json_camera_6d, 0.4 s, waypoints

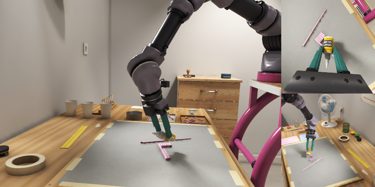R 82 138 881, 29 86 43, 70 12 -71, 35. Camera 328, 2 -99 -14
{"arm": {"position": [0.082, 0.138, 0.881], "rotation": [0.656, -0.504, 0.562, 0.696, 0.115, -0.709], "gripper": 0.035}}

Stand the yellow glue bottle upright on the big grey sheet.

{"arm": {"position": [0.022, 0.127, 0.861], "rotation": [0.718, -0.059, 0.694, 0.695, 0.115, -0.710], "gripper": 0.029}}
